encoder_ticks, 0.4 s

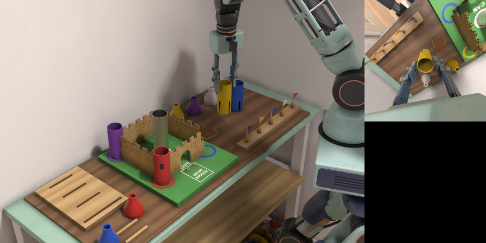R joints 4 34 -40 104 27 51 -9, 429 -271 183, 0 -1 -100, 72 69 0, 47. Torso joints 359. Base. Camera 96 1203 986, 26 -80 -54, -95 -30 -2
2089,2436,1596,3236,2356,2630,1941,47,359,0,0,2048

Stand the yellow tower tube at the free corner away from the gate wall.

2031,2476,1610,3060,2339,2758,2069,43,359,0,0,2048
